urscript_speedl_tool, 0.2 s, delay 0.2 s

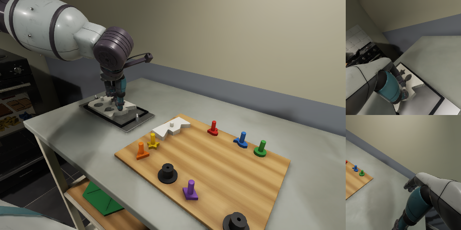R 387 130 99, 0 100 1, 60 0 80, 119, tips 21 -14 152, 30 130 154, 6 130 155. L -196 318 610, 1 100 2, 58 1 -82, 2, tips 21 -42 153, 24 -73 155, 9 -55 79. Camera 362, 1 51 86, 100 -3 0

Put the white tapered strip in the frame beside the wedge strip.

speedl(in_tool([0.000, 0.000, 0.000, 0.00, 0.00, 0.00]), a=5) # right
rq_move(0) # right
set_thumb([0.000, 0.000, 0.000]) # right
set_index([0.000, 0.000, 0.000]) # right
set_middle([0.000, 0.000, 0.000]) # right
speedl(in_tool([0.000, 0.000, 0.000, 0.00, 0.00, 0.00]), a=5) # left
rq_move(219) # left
set_thumb([0.000, 0.033, -0.001]) # left
set_index([-0.001, -0.017, -0.001]) # left
set_middle([0.000, 0.005, 0.025]) # left
